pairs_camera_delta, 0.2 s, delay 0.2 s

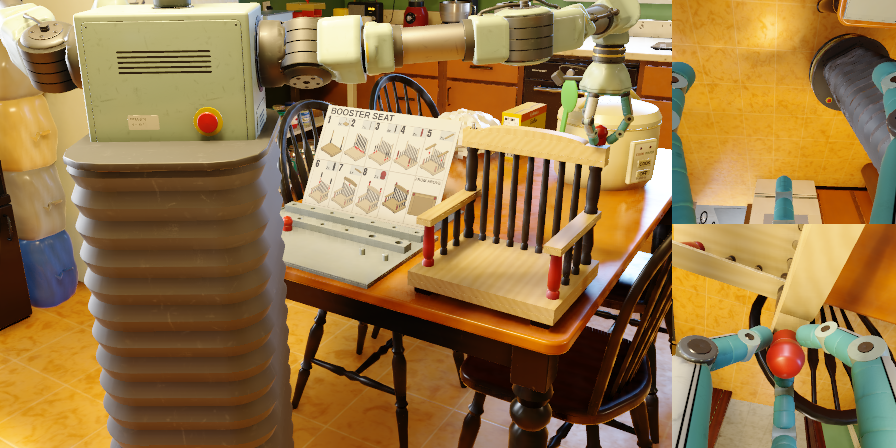R 529 -175 1466, 2 93 36, 74 -25 63, 24, tips 0 -19 146, 18 10 146, -18 11 146. L -513 -392 1714, 2 93 36, 100 -1 -2, 142, tips 0 82 147, 71 -41 147, -71 -41 147. Base. Camera 712, -2 -93 -36

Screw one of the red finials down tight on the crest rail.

R: position x=+0 y=-8 z=-3 rotation rx=-1.1 ry=-53.5 rz=-20.7 grip=+14 thumb thumb_x=+0 thumb_y=-7 thumb_z=+1 index index_x=+5 index_y=+3 index_z=+0 middle middle_x=-5 middle_y=+3 middle_z=+0 | L: position x=+0 y=+0 z=+0 | base forward=+0 left=+0 turn_left=+0.0
